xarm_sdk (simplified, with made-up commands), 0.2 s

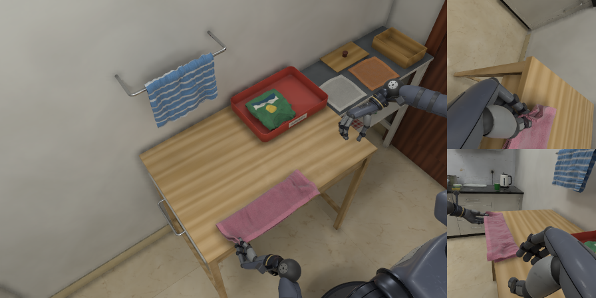R 558 -201 993, -37 48 -79, 51 82 26, 35, tips 15 22 124, 21 72 125, 4 72 125, -13 72 122, -28 74 110. L 487 344 844, 99 -7 -12, 3 -71 70, 0, tips 16 -39 125, 22 -54 127, 2 -49 125, -13 -47 122, -28 -49 109. Base. Camera 48 549 2099, 53 -24 -81, -50 -86 -8
right.set_servo_cartesian([557.5, -200.7, 993.3, 161.9, -33.6, 158.2])
right.set_gripper_position(310)
right.move_thumb(14.6, 21.9, 124.2)
right.move_index(21.0, 71.9, 125.2)
right.move_middle(3.9, 71.8, 125.2)
right.move_ring(-12.5, 72.4, 121.7)
right.move_little(-27.6, 74.0, 109.6)
left.set_servo_cartesian([487.0, 343.6, 844.5, 99.7, -44.7, 79.1])
left.set_gripper_position(0)
left.move_thumb(16.1, -39.2, 125.4)
left.move_index(21.6, -53.8, 126.6)
left.move_middle(1.8, -49.3, 124.7)
left.move_ring(-13.0, -46.6, 122.0)
left.move_little(-27.8, -48.7, 109.0)
base.move(0.0, 0.0, 0.0)

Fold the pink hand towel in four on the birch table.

right.set_gripper_position(312)
right.move_thumb(14.8, 22.4, 124.2)
right.move_index(20.9, 72.0, 125.2)
right.move_middle(4.0, 71.9, 125.1)
right.move_ring(-12.5, 72.5, 121.7)
right.move_little(-27.6, 74.2, 109.6)
left.set_servo_cartesian([487.3, 342.6, 855.9, 101.0, -46.5, 78.2])
left.move_thumb(21.7, -85.6, 97.0)
left.move_index(18.3, -25.8, 112.3)
left.move_middle(5.4, -38.0, 117.9)
left.move_ring(-13.0, -46.5, 122.0)
left.move_little(-27.5, -49.0, 108.7)
base.move(-0.1, 0.0, 0.0)
